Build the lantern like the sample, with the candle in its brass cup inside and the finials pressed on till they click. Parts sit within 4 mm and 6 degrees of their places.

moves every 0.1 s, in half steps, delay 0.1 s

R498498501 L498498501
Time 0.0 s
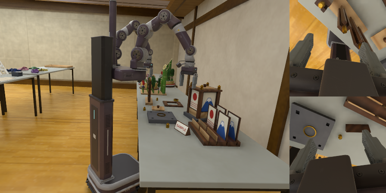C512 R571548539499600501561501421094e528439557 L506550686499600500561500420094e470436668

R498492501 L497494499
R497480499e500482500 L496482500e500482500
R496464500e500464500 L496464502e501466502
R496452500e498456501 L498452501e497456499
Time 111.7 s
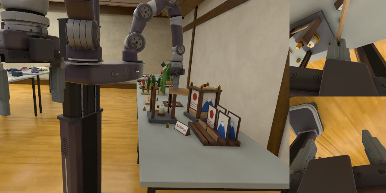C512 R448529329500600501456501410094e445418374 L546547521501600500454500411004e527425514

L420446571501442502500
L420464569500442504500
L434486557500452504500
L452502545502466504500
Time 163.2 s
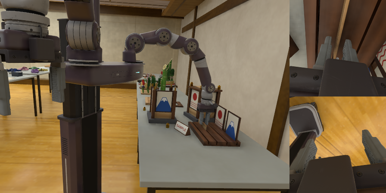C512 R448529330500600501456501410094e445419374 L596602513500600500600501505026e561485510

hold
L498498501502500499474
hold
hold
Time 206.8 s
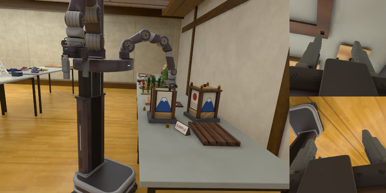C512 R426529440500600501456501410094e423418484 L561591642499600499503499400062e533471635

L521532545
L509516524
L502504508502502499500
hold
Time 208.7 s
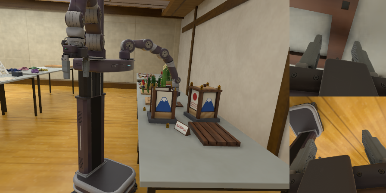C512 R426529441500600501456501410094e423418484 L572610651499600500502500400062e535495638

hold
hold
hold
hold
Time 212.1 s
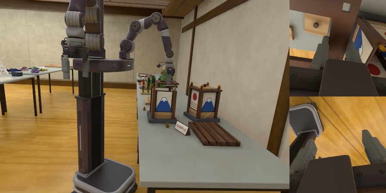C512 R426529440500600501456501410094e423418484 L546552598501600500504500400035e515432603

L455464415499500503500
L456480410
L454494407
L453500405
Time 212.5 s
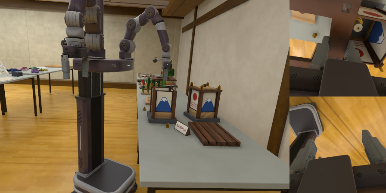C512 R426529440500600501456501410094e423418484 L537544579500600501505501400035e505426593

L453500409
L461498428
L473498447496498502500
L485498472
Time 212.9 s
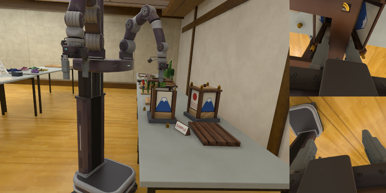C512 R426529440500600501456501410094e423418484 L527544560500600501505501400035e500426583

hold
hold
L499498503
L501500497
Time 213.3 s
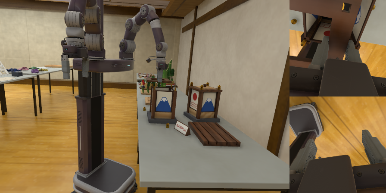C512 R426529440500600501456501410094e423418484 L526544556500600500506500400035e499427581

L513502481502500499500
L529504462
L536506450
L539508446
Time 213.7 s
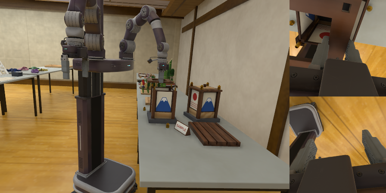C512 R426529440500600501456501410094e423418484 L529545552500600501506501400035e501429578

L528514460
L517518479
L506510493
L500502500
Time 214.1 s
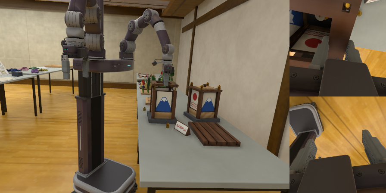C512 R426529440500600501456501410094e423418484 L535548542500600501506501400035e505436572

hold
hold
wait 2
L500496504
L499496507
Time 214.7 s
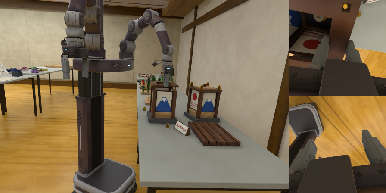C512 R426529440500600501456501410094e423418484 L536549542500600500506500400035e505436572

hold
hold
hold
L499500503
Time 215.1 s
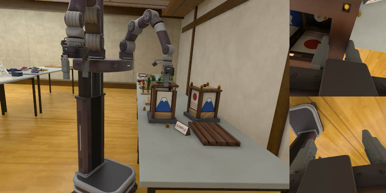C512 R426529440500600501456501410094e423418484 L536549542500600500506500400035e505436572

L499504503
L499508503
L499508503
L499508503
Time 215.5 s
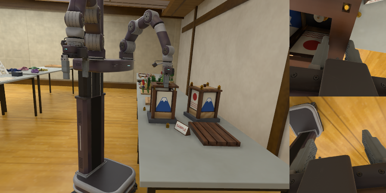C512 R426529440500600501456501410094e423418484 L536550542500600500506500400035e505437572

L499508503
L500508504
L500508504
L499508503
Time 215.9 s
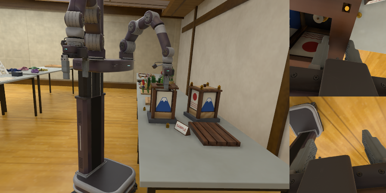C512 R426529440500600501456501410094e423418484 L536552542500600500506500400035e506438571

L499508503
L499508503
L499510503
L499508503
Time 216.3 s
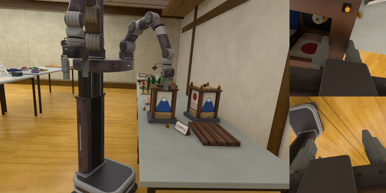C512 R426529440500600501456501410094e423418484 L536555542500600500506500400035e507440570

hold
L500498504
hold
hold
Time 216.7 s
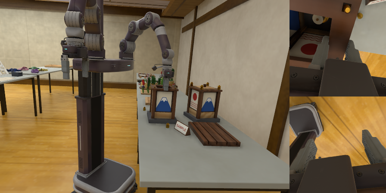C512 R426529440500600501456501410094e423418484 L536555542500600501506501400035e507441570

hold
hold
hold
L499498503498500501517
hold
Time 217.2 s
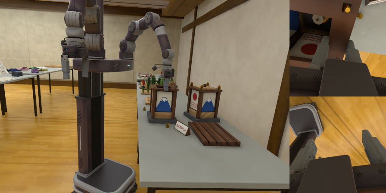C512 R426529440500600501456501410094e423418484 L536555542500600501506501400035e507440570

hold
hold
hold
hold
L499472503
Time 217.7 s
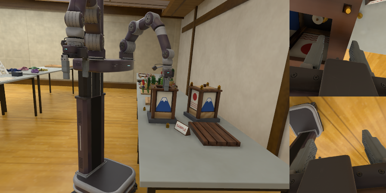C512 R426529440500600501456501410094e423418484 L536555542500600500506500400052e507440570

L499444498499500498496
L505434478500504500500
L511444453500510500496
L519486432500516500500
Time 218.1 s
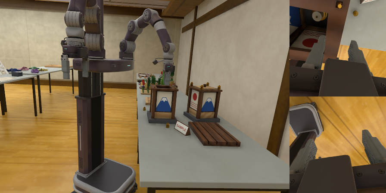C512 R426529440500600501456501410094e423418484 L537544539500600500503500400044e504435572

L521536424500516500500
L518574440500512500500
L512594465500508500500
L508602483
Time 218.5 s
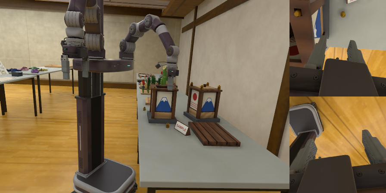C512 R426529440500600501456501410094e423418484 L541554524500600501493501400044e507446563

L502606490497504499500
L501608493
L501610493
L502608495
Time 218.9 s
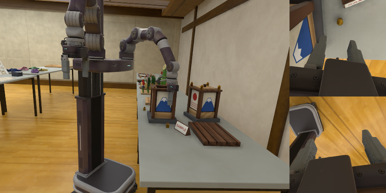C512 R426529440500600501456501410094e423418484 L542574522499600501491501400044e511465557

L500604496499502498500
L499586498
L500564500
L501534502
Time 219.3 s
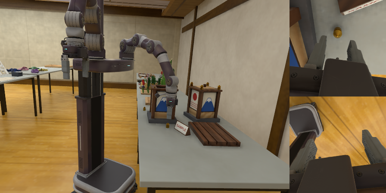C512 R426529440500600501456501410094e423418484 L542597520500600501490501401044e513486554

L499510503497500499500
L499500503
hold
L499502503
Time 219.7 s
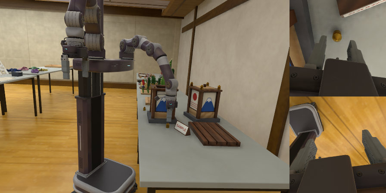C512 R426529440500600501456501410094e423418484 L542600520500600500490500401044e513490554

L497514504
L495528504500502500500
L497536504
L498540505
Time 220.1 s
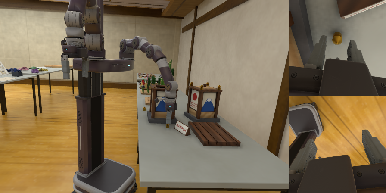C512 R426529440500600501456501410094e423418484 L542605520500600501489501401044e512494554

L499536503
L501528502
L499514503
L499502503
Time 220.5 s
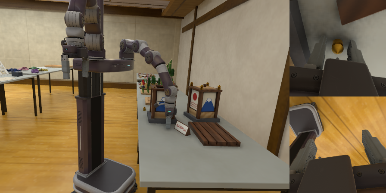C512 R426529440500600501456501410094e423418484 L542612520500600501489501401044e512503555

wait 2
L499498503500500500460
L499498503500500500460
L499498503500500500460
L499498503500500500478
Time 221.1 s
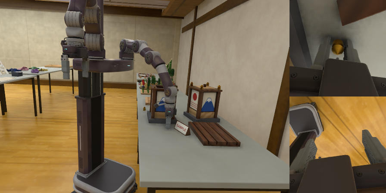C512 R426529440500600501456501410094e423418484 L542612520500600501489500401022e512503556

hold
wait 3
L499480503
L499456503
L496434502
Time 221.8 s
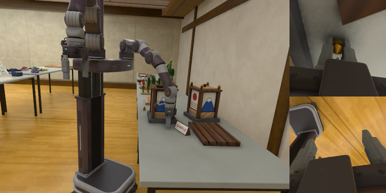C512 R426529440500600501456501410094e423418484 L542611520500600501489501401022e512501555

L491420504500498500500
L486408504
L480402505501498502500
L477402507501496502500
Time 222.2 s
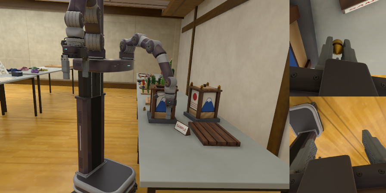C512 R426529440500600501456501410094e423418484 L540595520501600500490500401022e512483554

L475402507501496502500
L473400508501496502500
L472404511501496502500
L473404513501496502500
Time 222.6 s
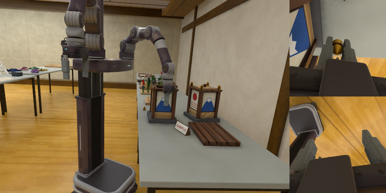C512 R426529440500600501456501410094e423418484 L535573521500600500493500400022e508461556

L470404516503496501500
L465410525503494501500
L461418534501492502500
L458442555501490502500
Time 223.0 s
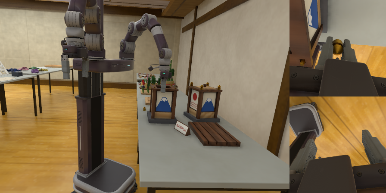C512 R426529440500600501456501410094e423418484 L529553525501600500496500400022e501443562

L459468572501488502500
L471486571500490500500
L484496556501492502500
L495498531
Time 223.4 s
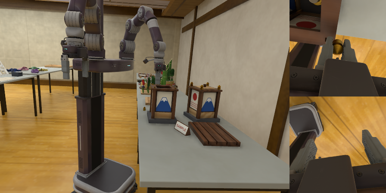C512 R426529440500600501456501410094e423418484 L521545538501600499503499400022e495431571

L499498512502498499500
hold
hold
L492504502
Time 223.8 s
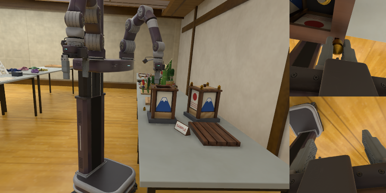C512 R426529440500600501456501410094e423418484 L520545541500600500506500400022e495430572

L486512502
L487516501
L495514503
hold
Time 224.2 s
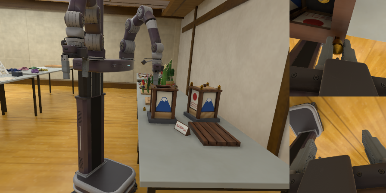C512 R426529440500600501456501410094e423418484 L518547541500600500506500400022e495431571

L499500503
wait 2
L499500503
L499504503
L499506503
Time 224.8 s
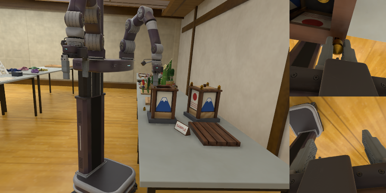C512 R426529440500600501456501410094e423418484 L518548541500600500506500400022e495432571

L499506503
L499506503
L499506503
L499506503
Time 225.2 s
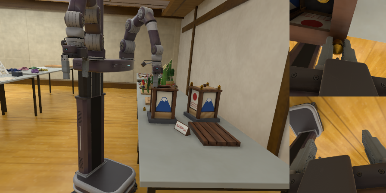C512 R426529440500600501456501410094e423418484 L518550541500600500506500400022e496433570

L499506503
L499504503
hold
hold
L499498503
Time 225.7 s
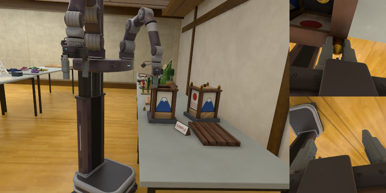C512 R426529440500600501456501410094e423418484 L518552541500600500506500400022e496434569

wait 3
L499498503500500500510
L499498503500500500509
hold
hold
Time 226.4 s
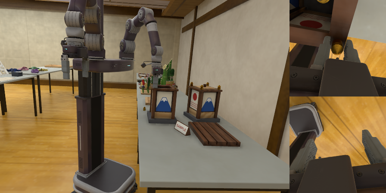C512 R426529440500600501456501410094e423418484 L518552541500600501506501400031e496434569

L499494503
L498480505
L498466505
L498462505
